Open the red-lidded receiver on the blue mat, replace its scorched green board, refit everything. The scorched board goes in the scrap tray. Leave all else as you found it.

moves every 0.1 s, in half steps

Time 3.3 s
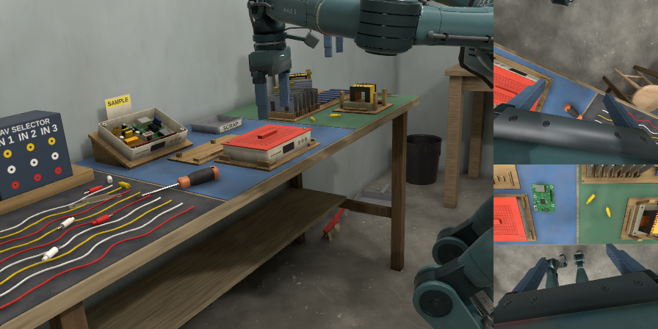C518 R562541613500600500543500590110e634498634 L510556499499600500457500410110e551513438

hold
B503501501
B510505504
B519510508
B528515512
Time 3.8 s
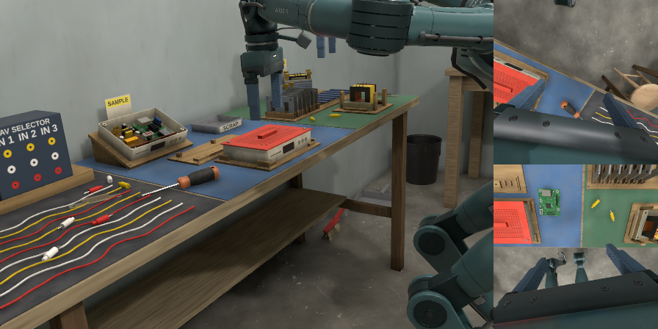C518 R554541611499600500542500591110e627498634 L504556497499600500458500409110e547513436

B537519515
B544523518
B550526521
B554529523
B557531524
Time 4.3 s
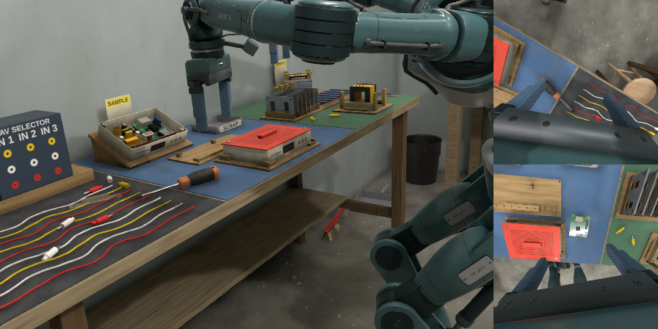C518 R517541601499600500535500594110e591498630 L475556483499600500465500406110e525513427

B557531525
B557530525
B555529523
B552528521
B547525520
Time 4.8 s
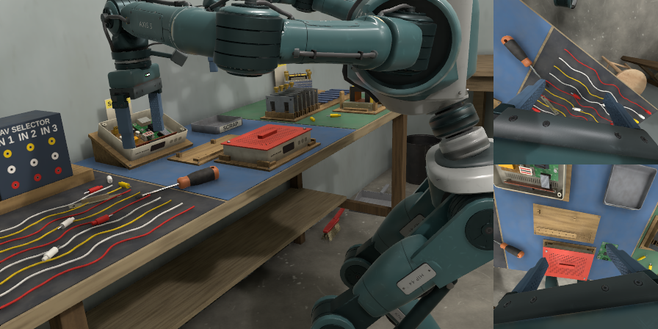C518 R475541586500600500526500597110e545498621 L444556464499600500474500403110e499513413

B541522518
B534518514
B525513510
B516508507
hold
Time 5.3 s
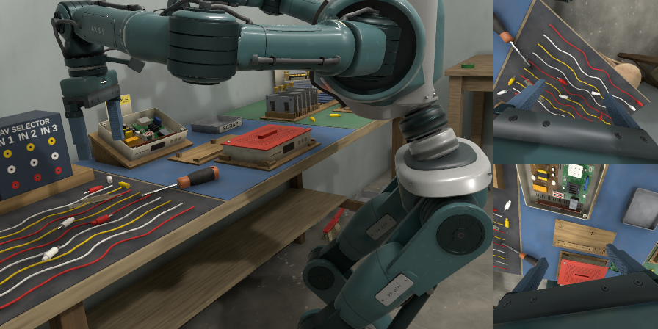C518 R455541577500600500522500598110e521498614 L430556454499600500478500402110e485513404

hold
hold
hold
hold
hold
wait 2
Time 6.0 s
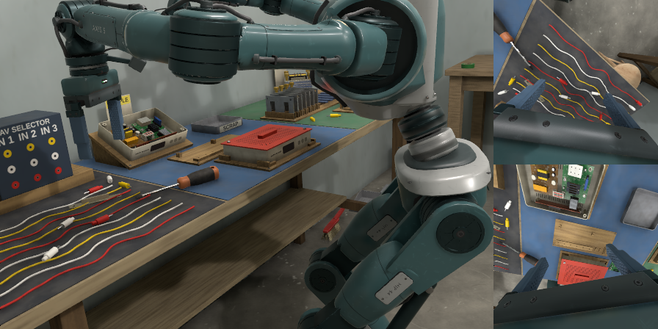C518 R456541577499600500522500598110e521498614 L431556455499600500478500402110e485513404

L498502501498502501500
L496504501499506503500
L491508501500512507500
L488510503498516511500
L484512506496522512500
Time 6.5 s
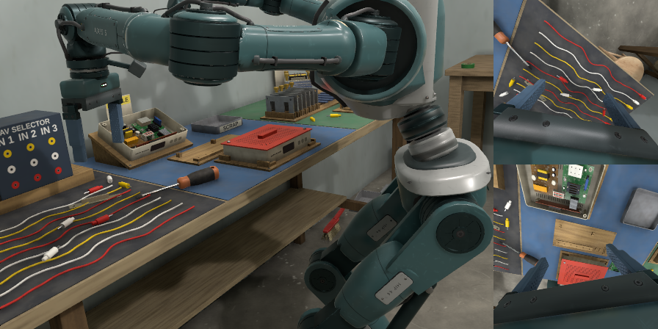C518 R456541577499600500522500598110e521498614 L429557455494600499470497405110e485513404

L480514506496526515500
L477516508493532519500
L475516509493538522500
L473516513491544523500
L471516517489548527500
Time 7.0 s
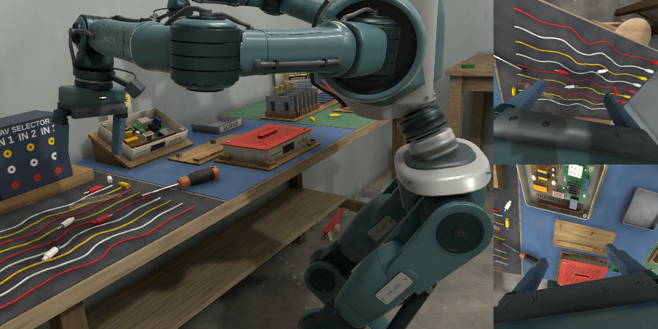C518 R456541577499600500522500598110e521498614 L422561458476597497442483420110e485516403

L469514523486554529500
L470510527482560531500
L472506533480564535500
L476502540477568537500e504518492
L482498548473574539500e502520496
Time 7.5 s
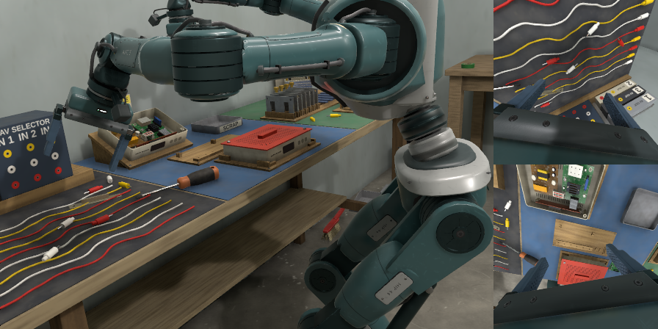C518 R456541577499600500522500598110e521498614 L414564466447584503419450469110e485519402

L487494559470578542500e502518496
L497490567467580544500e503518493
Re500498500 L509486575463584549500e506518494
L524480583462586554500e507516493
L537474588461586560500e507520493
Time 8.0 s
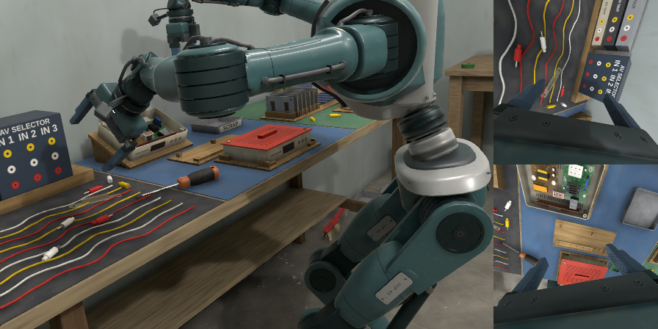C518 R456541577499600500522500598110e521498614 L415561486426560530456423546110e486524401

L547462592462586569500e509520489
L550444589466586578500e511514488
L544426574474578580500e513506487
L526410545485562575500
L505398518495548568500
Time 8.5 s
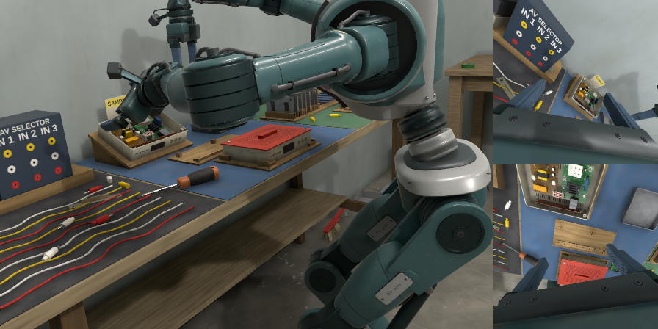C518 R456541577499600500522500598110e521498614 L426544506434523572552446566110e489526397

L493398497498540562500
L495400482497536557500
L504408473496534555500
L517420472492534556500
L532438476486536558500
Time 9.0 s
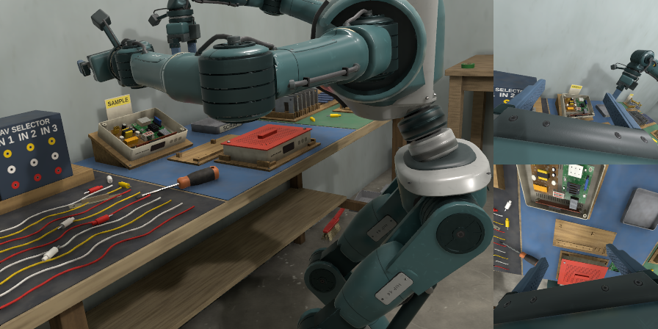C518 R456541577499600500522500598110e521498614 L427518502458496591591491541110e495523392

L549456484478540560500
L567478492470544563500
L578502498464548565500
L582524496458550564500
L574542489455550562500
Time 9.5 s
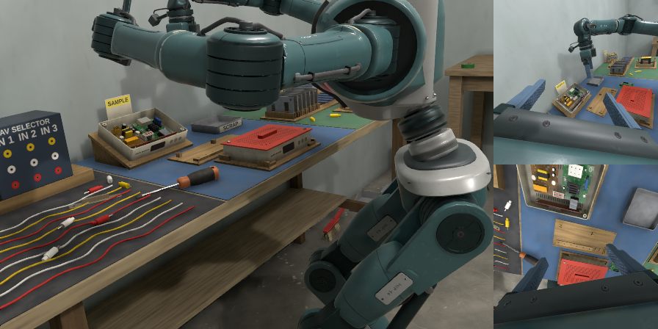C518 R456541577499600500522500598110e521498614 L446515499499513599585553494110e497519390

L564554477451546557500
L548560463451544552500
L533560449450542548500e494488506
L519556439448538542500e494488506
L509548434448534537500e494488506
